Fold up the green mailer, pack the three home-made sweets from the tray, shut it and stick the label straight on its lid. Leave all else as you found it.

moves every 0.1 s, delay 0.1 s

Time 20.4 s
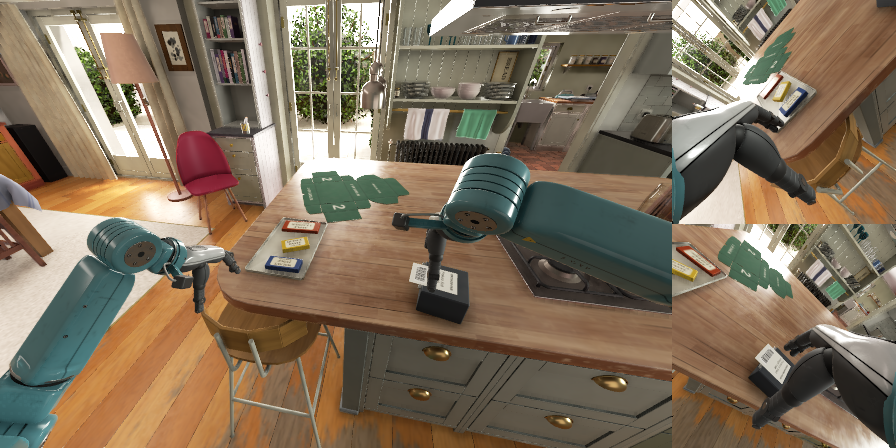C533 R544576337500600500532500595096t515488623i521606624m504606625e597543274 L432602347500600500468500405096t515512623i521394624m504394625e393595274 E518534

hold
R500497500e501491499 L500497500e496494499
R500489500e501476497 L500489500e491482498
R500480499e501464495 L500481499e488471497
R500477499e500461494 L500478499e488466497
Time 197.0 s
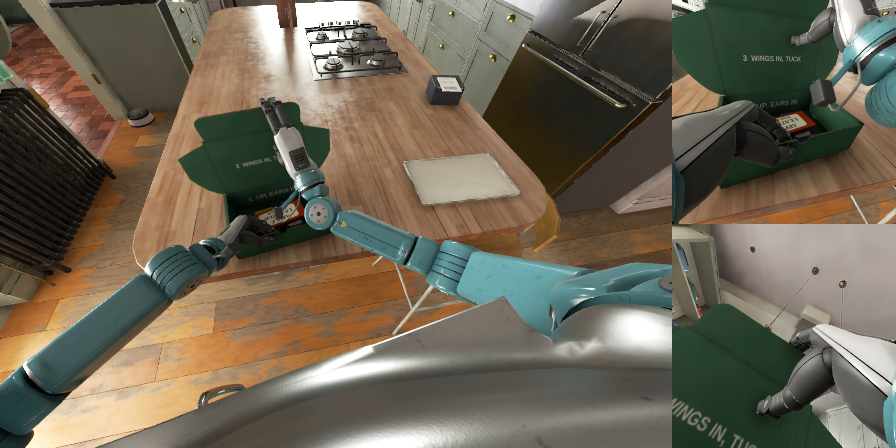C554 R464578372450511586496401510087t515500624i521606622m504598625e553598296 L460622331567571522530500405000t516458624i522446625m505446626e392589238 E482555

R508517478494500496500t500501500i500480503
R510516476492500495500t500501500i500483502m500499500
R512514475489500493500i500487501
R512513478486500491500i500491501m500501500 Lt501490497i499506498m500504499
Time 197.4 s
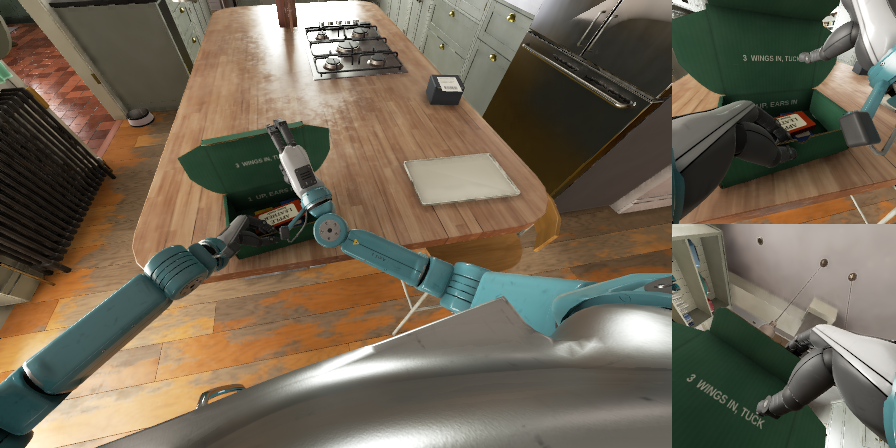C554 R467584362451522584491402519078t515499624i521591625m504593625e559603286 L460622330567571522530500405000t516458624i522446625m505446625e392589238 E482555

R510513484484501490500 Lt499500500i500501500m500501500
R507513491483501490500i499494501 Lt500501500i500499500m500499500
R505512496483500490500i498496501 Lt500501500i500499500m500498500
R503504497485499491500i498496500 L498495499t500502499i500498499m500498499
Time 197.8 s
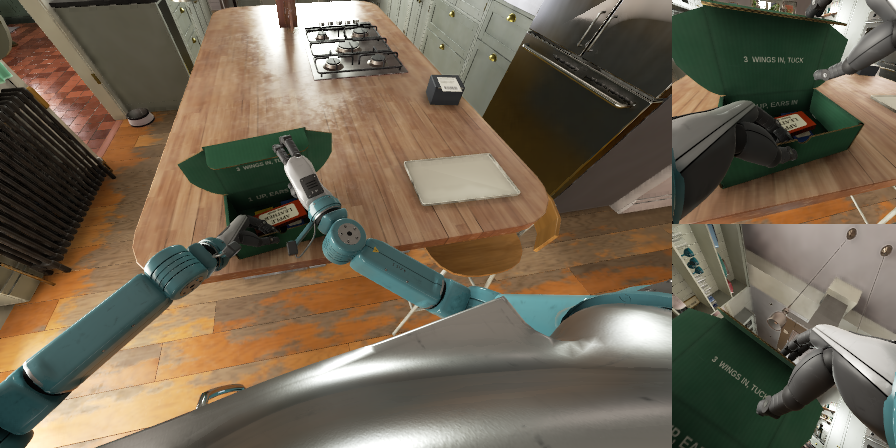C554 R471590354456547576478412542077t515500624i522590626m504594625e564605279 L460622330567571522530500405001t516460625i522444626m505444626e392589238 E482555

R503489496491500494500i498496500 L495483497t500502500i500497500m500497500
R502475499495500497500i498497500 L487473494502498503500t499509499i500491499m500492499
R498466505497500498500i499499500 L478470490506496508500t499514500i499487500m500488500e483488488
R509469512t500505500i500502499m500495500 L470472489510495512500t499518500i499483500m500487500e482487482
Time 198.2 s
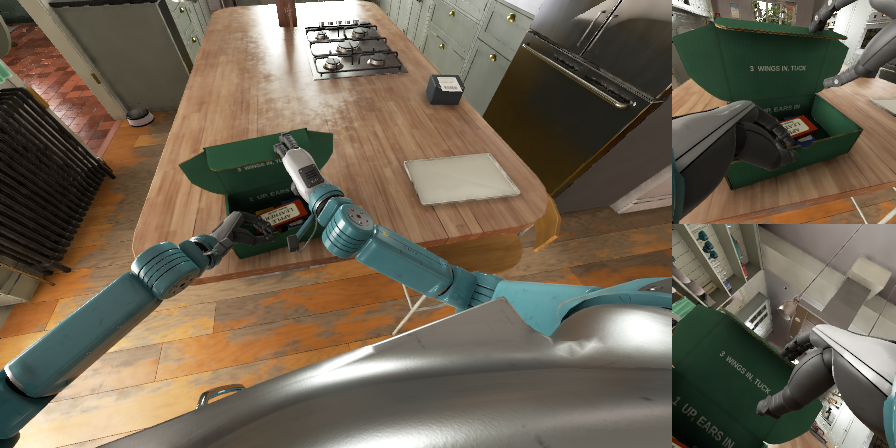C554 R472586353459558570472419551077t515500624i521589626m504594625e565603285 L458616329566571523531501405008t516463625i522440625m505440626e389587236 E482555

R532483514i501504499 L466477490511495513500t500519500i499482500m500486500
R550493514499500500500t500501500i501502500m500501500e550485504 L463483492511494514500t500518500i500482500m500484500
R556497512t500506500i500495500m500499500e556482499 L462489494510494514500t500518500i500483500m500483500
R547497520501502501500t500505500i500495500e544484498 L459493496510494514500t500514500m500485500
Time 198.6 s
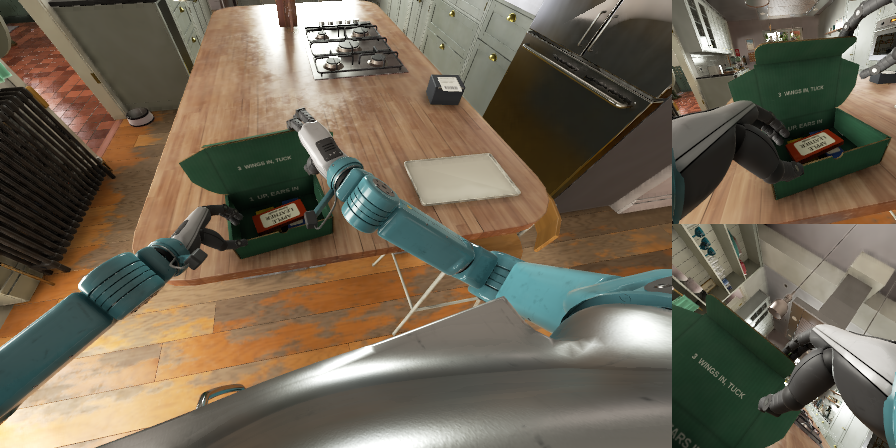C554 R486577359459560569471420553074t515503624i521592626m504592625e580595291 L441606325547578541537524410055t515488625i521416625m505420626e380581225 E482555

R531497533504504501500t500502500i500498500m500499500 L458495497511494513500i500495500
R519496543506506502500t500496500i500503500m500501500 L458495499511495513500
R515495546506507502500t500494500i500504500m500502500 L459494501511495514500
R515496546506507502500i500503500 L463490508511494514500
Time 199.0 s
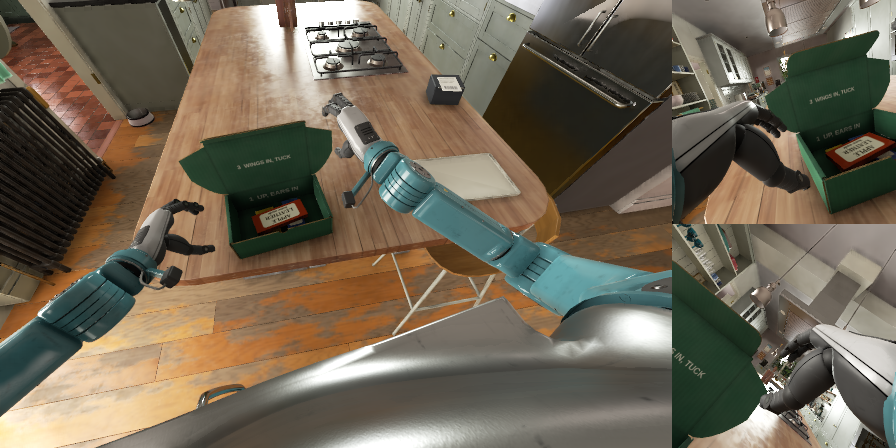C554 R499576373462555574476417550071t515505625i521590626m504591625e584593292 L423603325529578556537545419076t515499625i521408625m505408626e377577216 E482555

R515496546506507502500 L469486518511493513500e502503503
R504503540506507502500t500499500 L478482527510494513500
R485515529506507502500 L486481533510494514500
R477520515505505502500 L491480535511494514500
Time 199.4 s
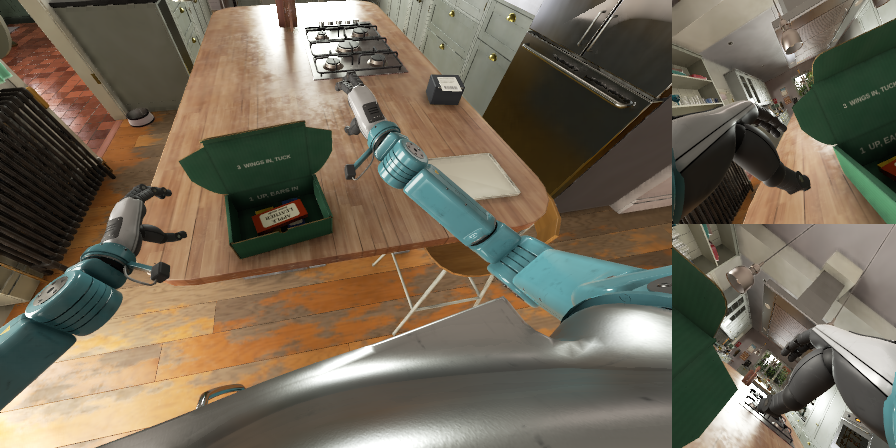C554 R503575391469548582483412544076t515502625i521592626m504592625e572596294 L410597334508572569533564430076t515499624i521408625m505408625e379580221 E482555

R485512504 L494479536511494514500
R496503500501501500500 L495478536511494514500
L496479537511494514500e519512532
L495480537511494513500e519509532
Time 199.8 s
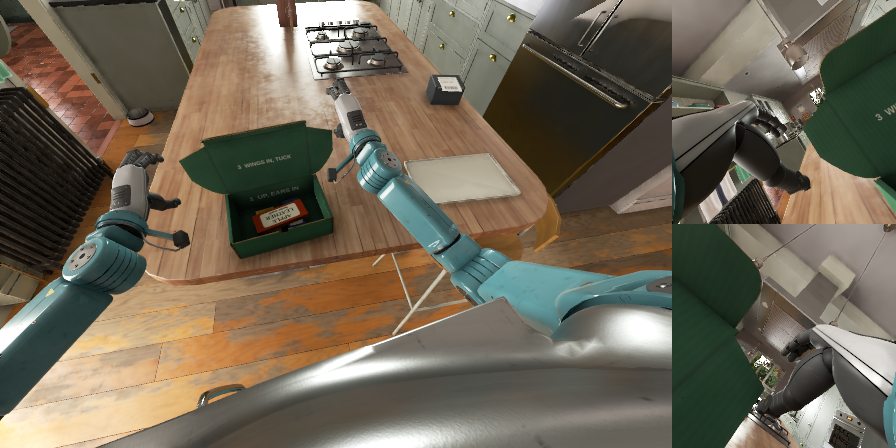C554 R498580393471544585485410542076t515501625i521592626m504592625e564599292 L407587349489560580524579444076t515499624i521408625m505408625e387587233 E482555

L494480537511494513500e521507532
Re503499501 L495485528509496510500
L498492514505498506500
hold
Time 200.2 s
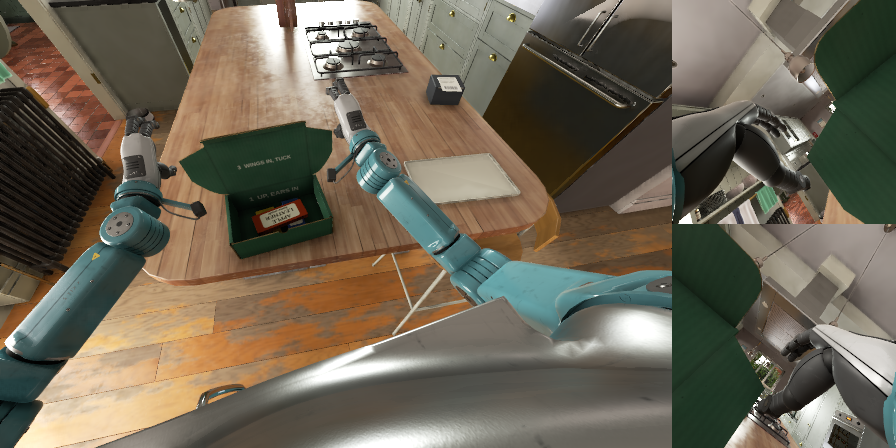C554 R498580393471545585485410542076t515501625i521592626m504592625e565599292 L404580363474545585514589457076t515499624i521408625m505408625e394589243 E482555

L500499500500500500500
hold
hold
hold
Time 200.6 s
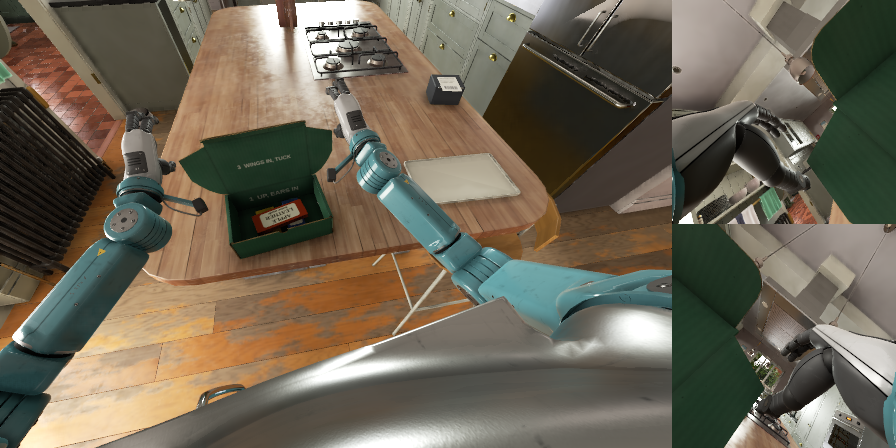C554 R498579393471544585485410542076t515501625i521592626m504592625e565599292 L405580363474545586513589457076t515499624i521408625m505408625e394589244 E482555

hold
R498500499 L504500501
R496501498 L508500501
R494501492 L512500497
R494500485 L514501491
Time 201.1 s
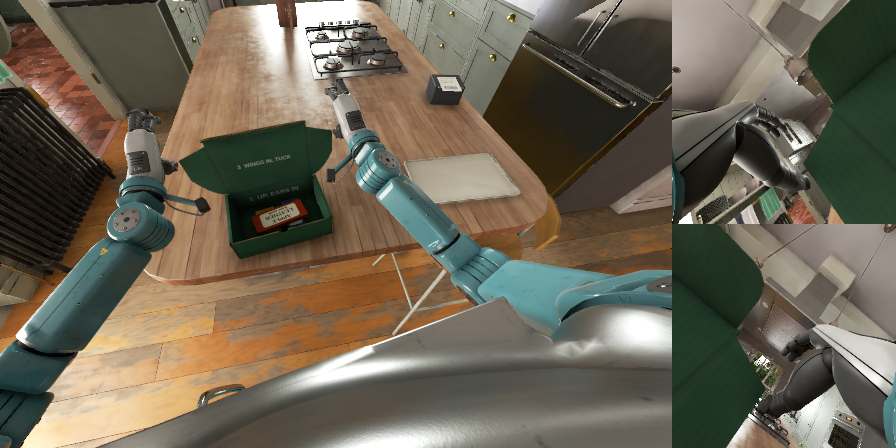C554 R497580393471545585485410542076t515501625i521592626m504592625e564599291 L407579363474545586513589457076t515499624i521408625m505408625e395590244 E482555

R497500480500499501500 L515501486
R499502478500497501500 L514502483501503500500
R497503477500491500500 L516503483501509500500
R494503476500484500500 L519503485500516500500t505500500
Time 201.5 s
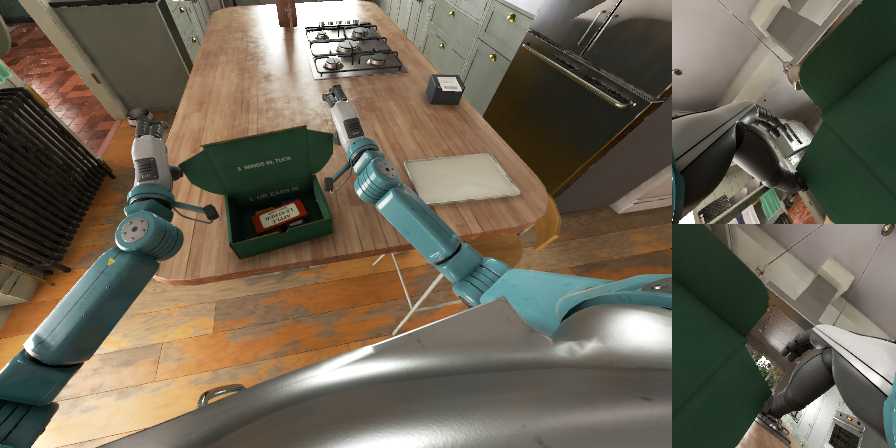C554 R496580386470544584485410542075t512502624i521592626m504592625e566601288 L411580358475544586512590457076t511499624i521408625m505408625e395591241 E482555

R490502477500480501500t507499500 L522502488500519499500e484491485
R486502478499480502500t511499501 L525502491500520498500t511500501
R483502481499480501500t512499501 L526503495500520498500t513501501
R481503484499480501500t511498500 L524503499500520499500t512501501
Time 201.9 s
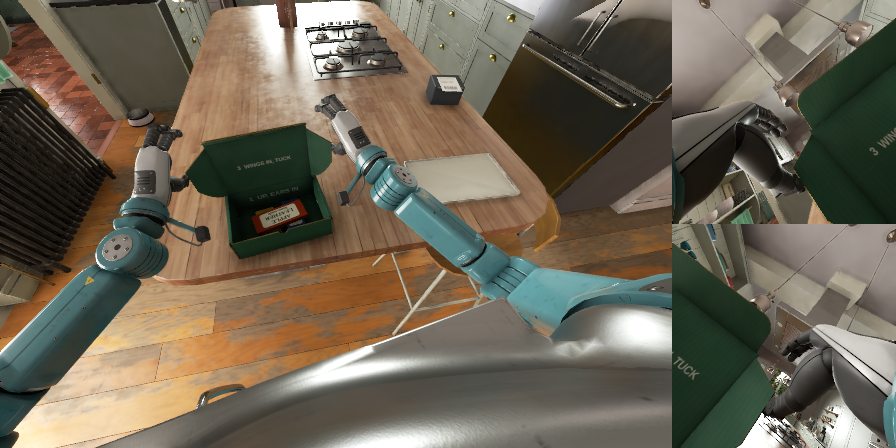C554 R491581375448544573474410536074t512503624i521592626m504592625e579597289 L421581353499544590500590456075t512498624i521408625m505408625e389588234 E482555

R481503489499480501500t508498500 L521503502500520499500
R482502492500481501500 L519502504500519499500t505502500
R485501495500484499500t503497500 L515502505499516501500
R488500497500488496500t501498500 L512501505497512503500t501502499
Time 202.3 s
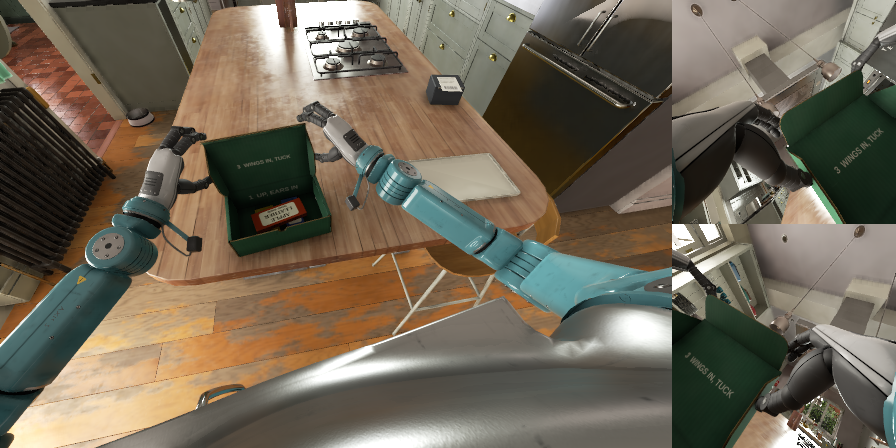C554 R484581370431544558466410529075t519502625i521592626m504592625e582593294 L430581353521544587490590457075t519498625i521408625m505408625e390589234 E482555

R489499498500490495500t500498500 L510499505497510503500t500502499
R490499498499491495500t499499500 L509499505497509503500t499502500
R494500499 L506499503t499502500
R498500500500498499500t499500500 Lt499501500
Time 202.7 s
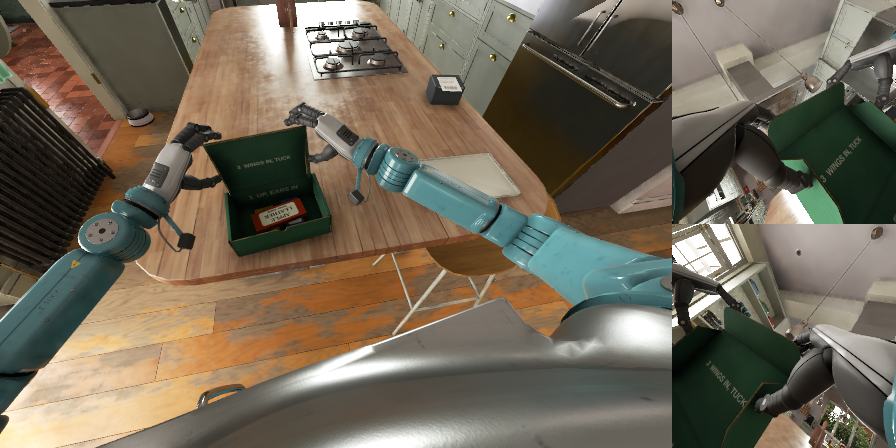C554 R479581369426550545456413523077t518500625i521592626m504592625e585583303 L435581354533550580478587456077t518499624i521408625m505408625e387584239 E482555

L501500500500500500500
Lt499500500
Rt500500499
R500503499502499502500 L502501500503502500500
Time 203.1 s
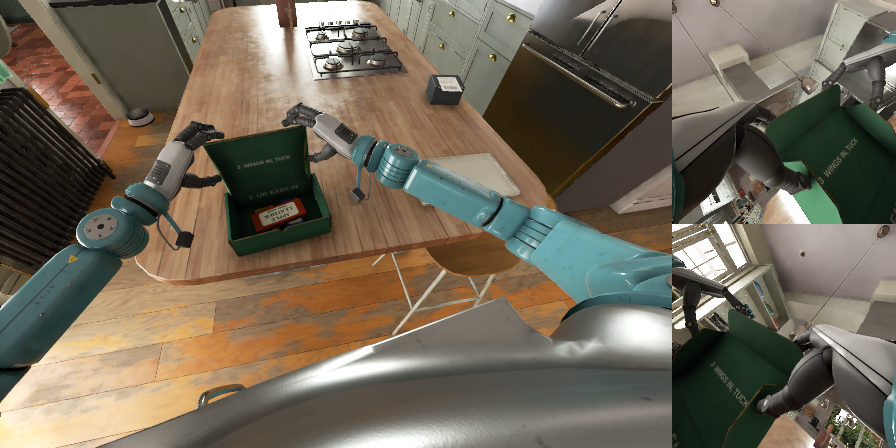C554 R479581368426550545455413522077t516500624i521592626m504592625e585583303 L436581354533550580477587456077t516500624i521408625m505408625e386583240 E482555

R500507496507498504500 L502506499508505501500
R502512491512496506500t501500500 L502514493513507503500
R505516485515495507500 L502518486516506503500
R507518483516494507500e478532465 L503519482517506503500e553531490
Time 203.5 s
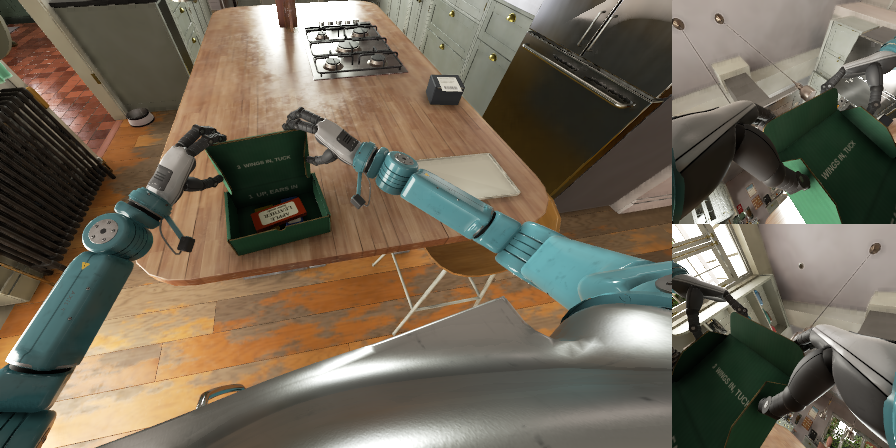C554 R479583367422542546459410513075t515502624i521592626m504592625e581590298 L437583353538542582473590466075t515498624i521408625m505408625e399595238 E482555

R507518484515494506500t501497501 L504517483516506503500
R506517486513493506500 L504516485514506503500
R505515487512493505500 L503515487513507503500
R505516487512493504500t501496500 L503516487512507504500t501503500
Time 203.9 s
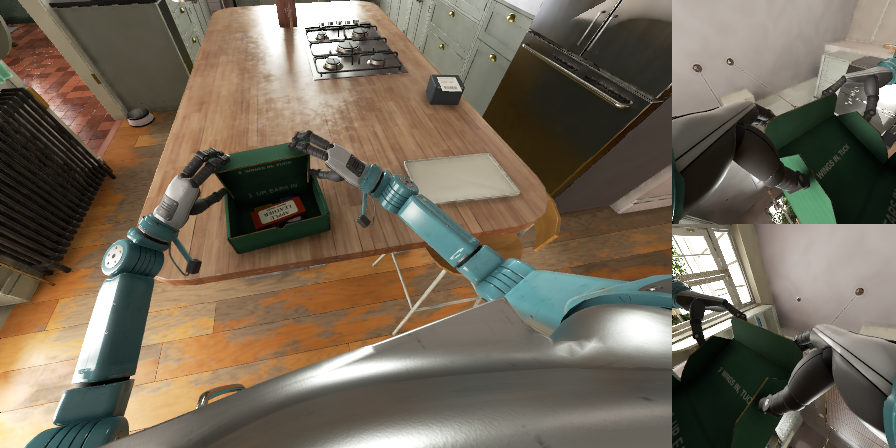C554 R482589359414523545468406487075t515503625i521593625m504592625e573601286 L439589345545523586466594492075t515497624i521406625m505408625e417605234 E482555

R505517487512493503500i500498500 L503517487511507504500i499502501
R505518487511493502500t501497500i500499500 L503518487510507505500t501503500
R505518488512493501500t501503500i500497500m500498500 L503518487510507507500t501503500i499502500
R506518489512495497500t501508501i500495501m500497500 L502518487508505510500i500501500
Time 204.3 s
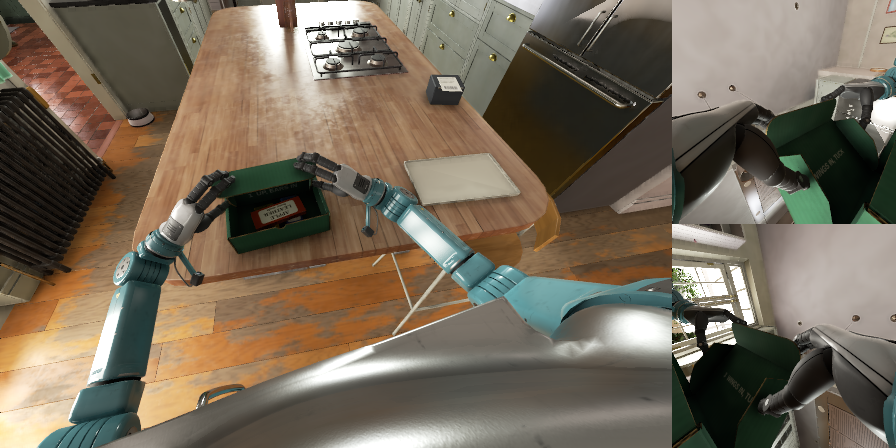C554 R484596353409513539473409469076t514501625i521593625m504592625e570602285 L440596339552513584460591510076t514499624i521407626m505408625e418605235 E482555

R507516489513499492500t501509501i500494501m500497500 L500516487506501514500
R508513490512501489500i500495501 L499513488504499515500t502504500i500498500m500498500
R507508493510502490500t501501500i500499500m500501500 L499508491502498514500
R505506496508503491500t501495499i500502500m500504500 L499506494501497512500t503503500
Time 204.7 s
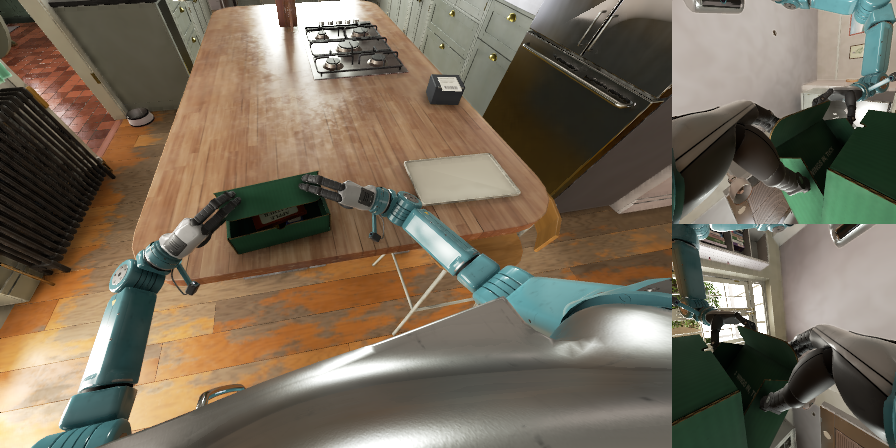C554 R486601349410515540466418454069t514506626i521591626m504589625e574601284 L440601334551515584446582518079t514501624i521407626m505407625e415605232 E482555

R505505497507504492500t501493499i500503500m500505500 L498505495501497511500t503501500
R504503498506503493500t501494499i500501500 L498504496501497508500t501499500
R502502499 Lt499497500
Rt500499500 L500500500500500501500i501501500
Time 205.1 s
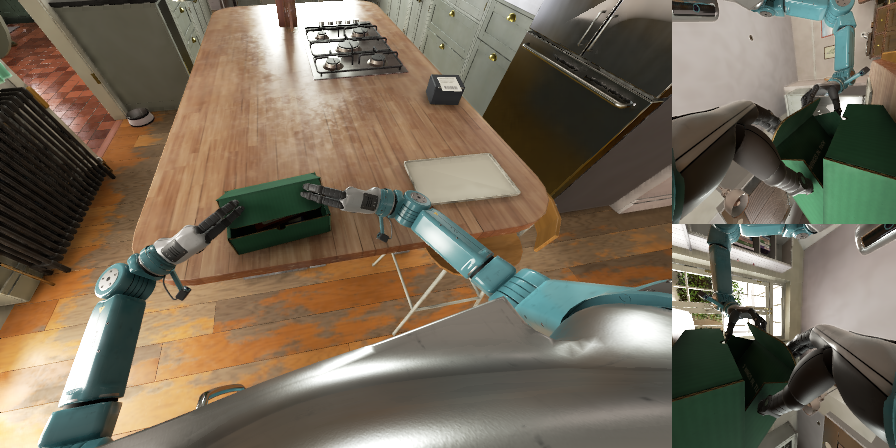C554 R488603347414521546455428448080t515500625i521595626m504594625e580600282 L439604332545521587433572517083t516503624i521405625m505406625e413604228 E482555

Ri500499499 L500500500
hold
R501499501499501501500t500503500i500501500m500497500
R505495505496505504500i500497501m500499500
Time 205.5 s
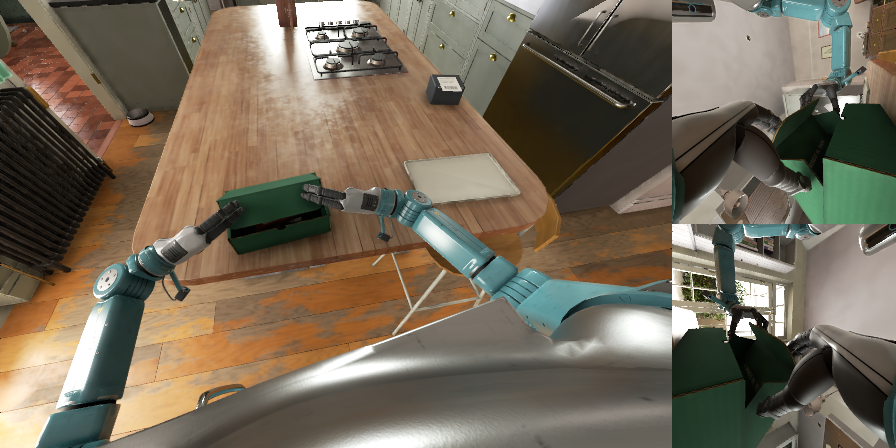C554 R489604347414522546454428448081t515499625i521595625m504594625e580600282 L439604332545522587432572517080t515501624i521405625m505406625e412604228 E482555

R509491509491509507500t500508501i500493501m500497500
R510488510488511508500t500508501i500492501m500497500 Li500502500
R510487508487511508500t500508500i500493500
R508487504487510508500t500500499i500498500m500496500
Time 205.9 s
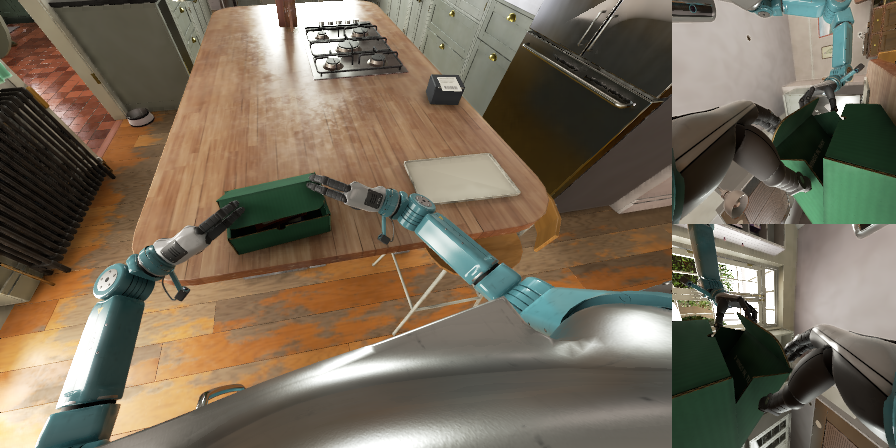C554 R492600351418521554455418464068t515507625i521589626m504591625e581602276 L439603332545522587432572517080t515501624i521405625m505406625e412604228 E482555

R507487499486510507500t500496499i500502500m500499500
R504488495485509507500t500504500i500496500m500496500
R503488493484508507500t500499500i500499500m500499500
R502488494484507506500t500504500m500499500
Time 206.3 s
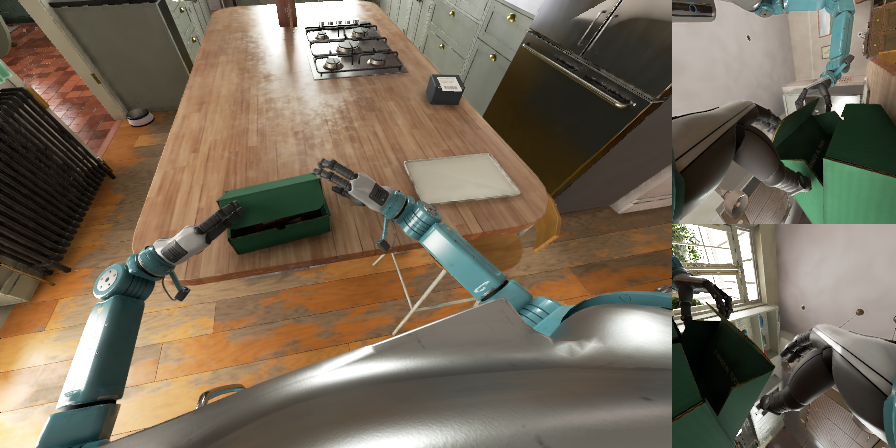C554 R495595351423524560460410485066t515507625i521588626m504588625e582603270 L439603332545522587432572517080t515501624i521405625m505406625e412604228 E482555

R502489494484506505500t500497500 Li500502501
R502490494483505504500t500498500 Li500503501
R502489495483505504500
R502489495483504504500 Li500503500
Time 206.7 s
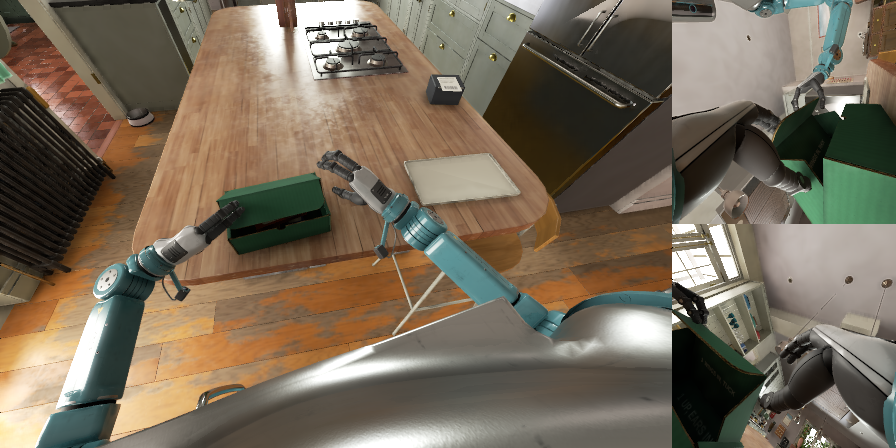C554 R496590348427534559468406514065t515507625i521587626m504587625e588602265 L439603332545522587432572517080t515501624i521405626m505406625e412604228 E482555

R500490495482503503500
R498491495482502502500
R495493496482502501500
R492495497482501500500
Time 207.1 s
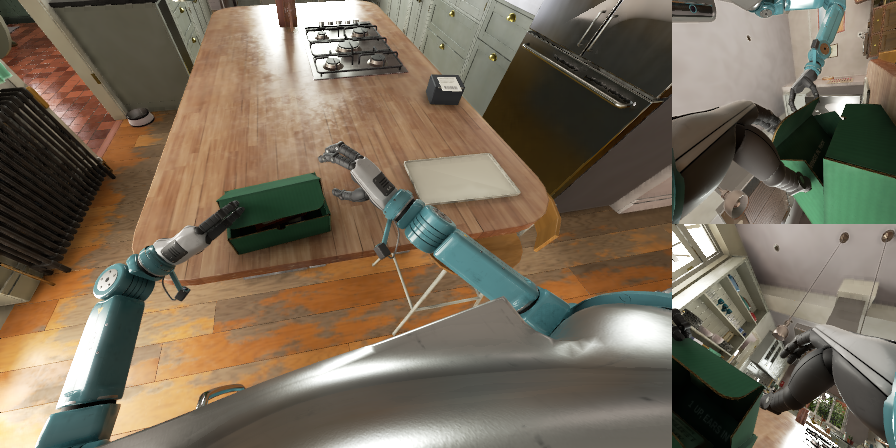C554 R496587346428546552473412539065t515507625i521587626m504587625e594597270 L439603332545522587432572517080t515501624i521406625m505406625e412604228 E482555

R489497498482501499500
R486500500482500498500e504484533
R485502502482500498500
R484503503482499497500
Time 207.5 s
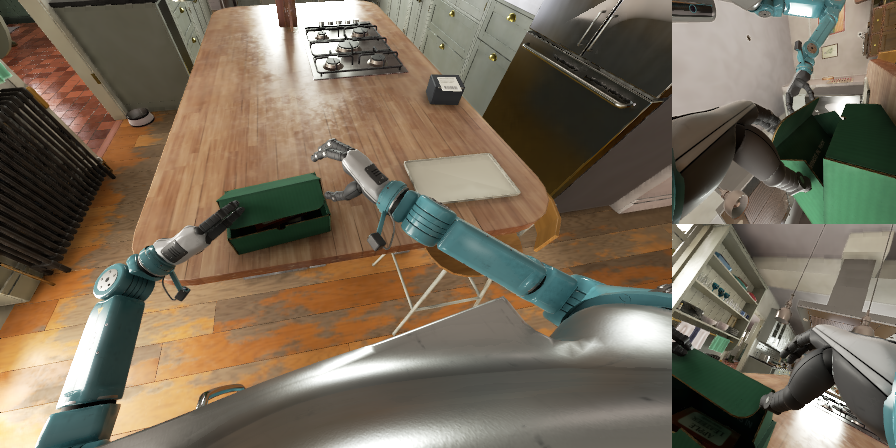C554 R491586345429559539472426561065t515507625i521587626m504587625e596591283 L439604332545522587432572517080t515501624i521406625m505406625e412604228 E482555

R483505503482498496500
R483505503482498495500
R483505503482498494500
R482506503483497493500
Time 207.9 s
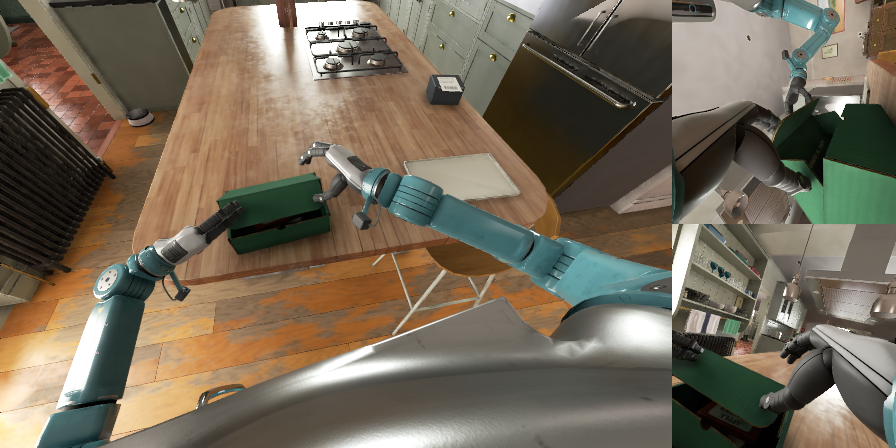C554 R484589345432570520467446577065t515507625i521587626m504587625e591586296 L439604332545522587432572517080t515501624i521406625m505406625e412604228 E482555

R481506503483496492500
R481506502484496492500
R481506501484496491500
R481506500485496490500
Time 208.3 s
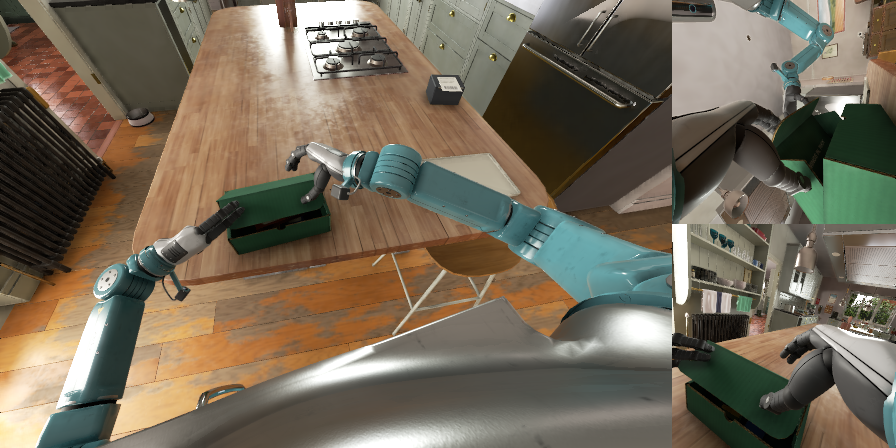C554 R476592345440580499458470586065t515507625i521587626m504587625e582581307 L439604332545522587432572517080t515501624i521406625m505406625e412604228 E482555

R482506500486496490500 Li501503501
R489504500491497494500
R496501500
hold
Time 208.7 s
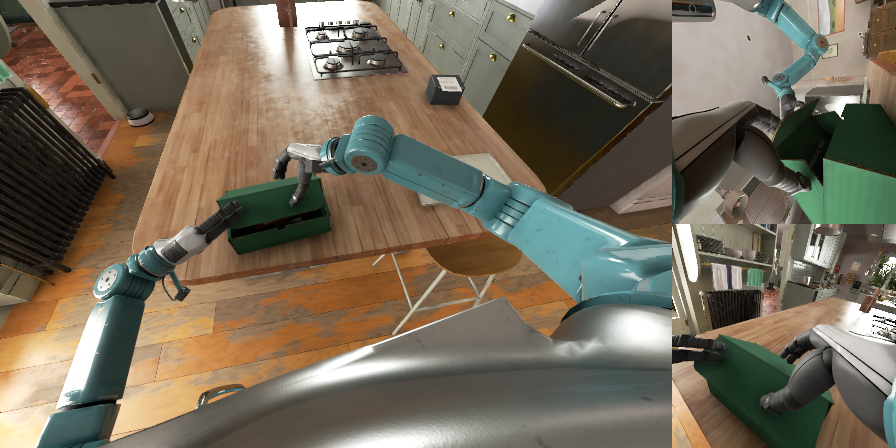C554 R471594345450585482452489587065t515507625i521587626m504587625e575578312 L439604332545522587433572517080t515501624i522405626m505406625e413604228 E482555

hold
Li500503500
R500502501499500499500 Lt500502500i500501500m500498500
R500506501498500498500 Li500501500
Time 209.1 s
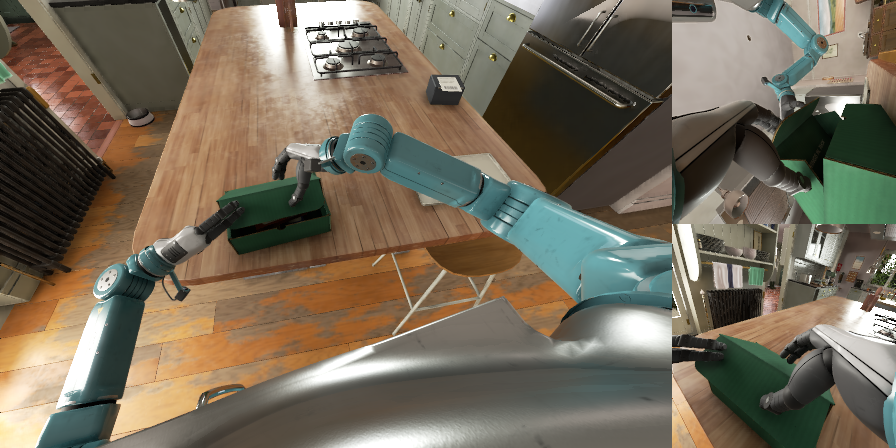C554 R471594345450585482452490587065t515507625i521587626m504587625e575578313 L439604332545522587432572517080t515501624i521406626m505405625e412604228 E482555

R499509501496500498500 L500499500i499500500
R499511502495500498500 L500497500i500499500
R499509502496500499500 L494492498
L485487495
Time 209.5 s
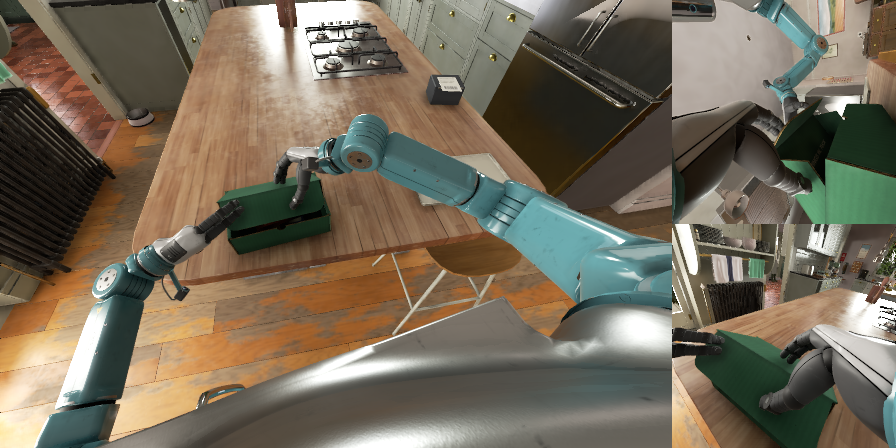C554 R471598345452585477451496587067t516505625i521587626m504588625e573578313 L439602332545522587432572517083t515503624i521405626m505404625e412604227 E482555

Ri500501500 L477483497501497497500t500498500i500501500
Rt500505500i500499500m500498500 L474481502502492492500t500492501i500504501m500502500e503502496
R500502500t500507500i500497500m500497500e501498502 L473482506502488488500t500495500i500504500m500505500e511505497
L473482508501486486500e513506497
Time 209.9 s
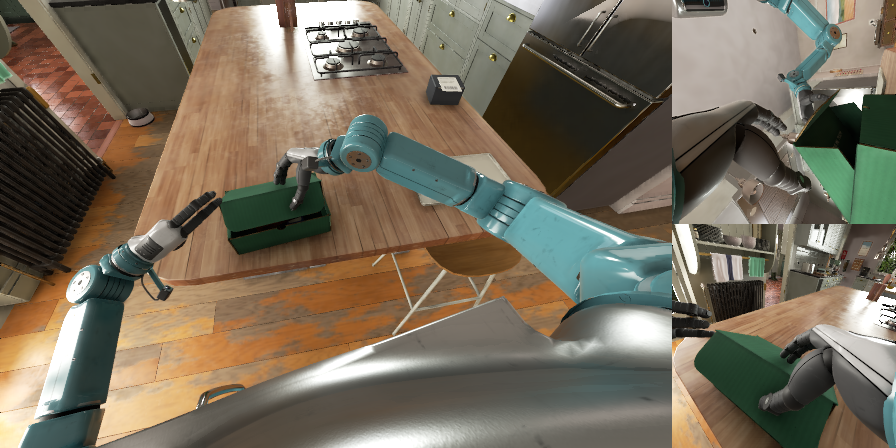C554 R471598345452584477451496587066t516506625i521586626m504588625e574577313 L428594332538516591438578512075t515497625i521408626m505406625e411604225 E482555

L473482509500486486500t500497500m500501500
L473482509499486487500t499500500m500502500
Rt500505500i500501500m500498500 L476483513498487487500t500496500i500504500m500505500
Rt500503500i500502500 L482484519496487487500
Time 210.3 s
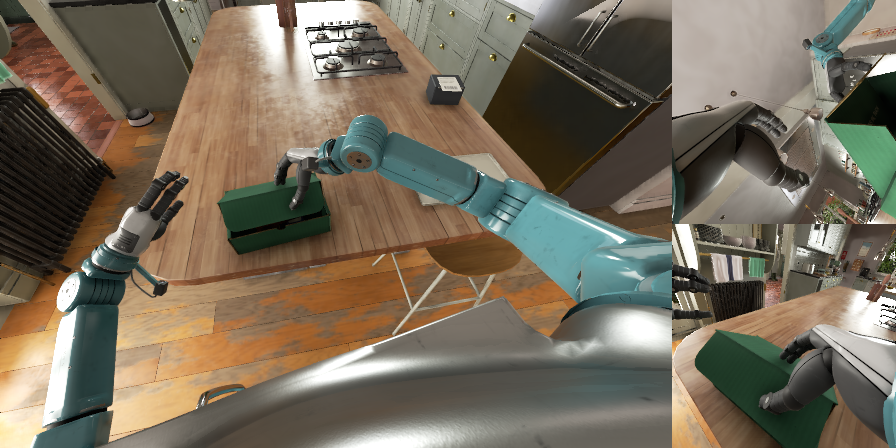C554 R471598345452584477451496587065t516506625i521584626m504588625e574577313 L416587337522512597453588500071t515496625i521410626m505410625e415606225 E482555

Rt499502500 L490488525495487487500i500504500m500505500
Rt499501500i500502500m500499500 L498493529493487487500t500496500i500504500m500505500
L504497531492488487500i500504500m500505500
L507498532490489488500t500496500i500504500m500505500
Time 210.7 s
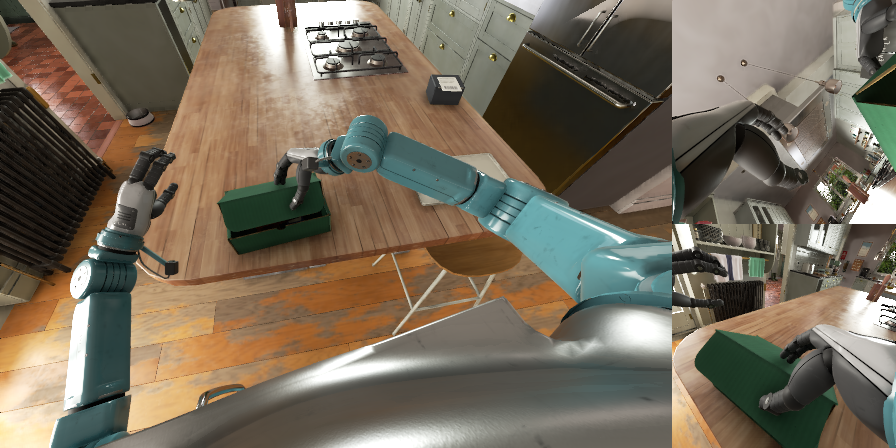C554 R471598345452584477451496587067t516505624i521586626m505588625e574577313 L414583348507519598472595484060t515491625i521415626m505417626e420606230 E482555

Rt500504500i500499500m500498500 L508499532488490488500t500496500i500504500m500505500
Rt500506500 L508499532487491489500t500496500i500505500m499505500
Ri500498500 L509499532487492489500t500496500i500505500m499505500
Rt500505500i500499500 L509499532486494490500t500496500i500505500m500505500
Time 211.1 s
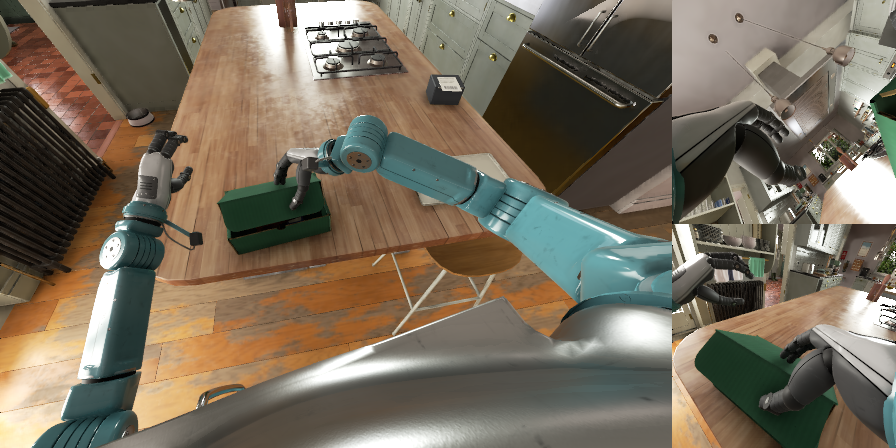C554 R471598345452584477451496587066t516506624i521585626m505588625e574577313 L417583362499535594491593465050t515487625i521421626m504423626e414603238 E482555

Rt500503500i500501500 L508501531484495491500t500496500i500505500m500505500
Rt499502500 L507503530483496491500t500496500i500506500m500504500
Rt499501500i500502500m499499500 L510506528482497491500t500491500i500506500m500505500
L515509525482499492500t500495500i500506500m500504500
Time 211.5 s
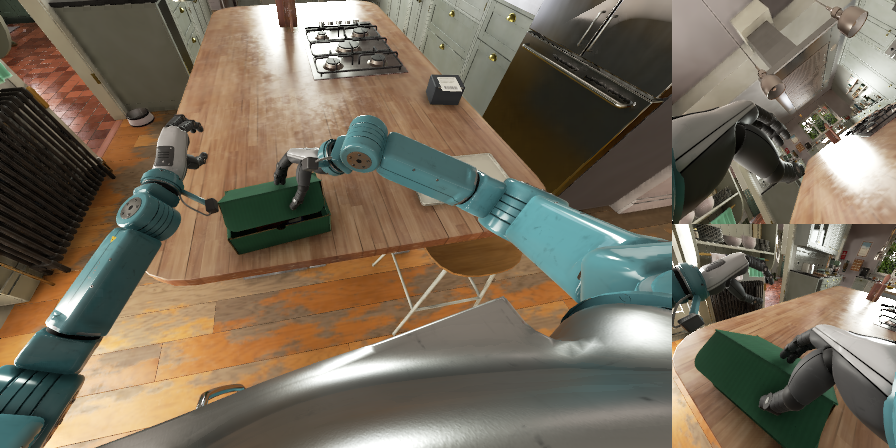C554 R471598345452585477451496587067t516506624i521586626m505588625e574577313 L422585374500556583506583444038t515481625i521428626m504428626e399588252 E482555

L518512518482501493500t500495500i500506500m500505500
Rt500504500i500499500m500498500 L521515512482502493500t500495500
L523517508482503493500
Rt500505500 L525518507482504493500t500495499i500504499m500502499
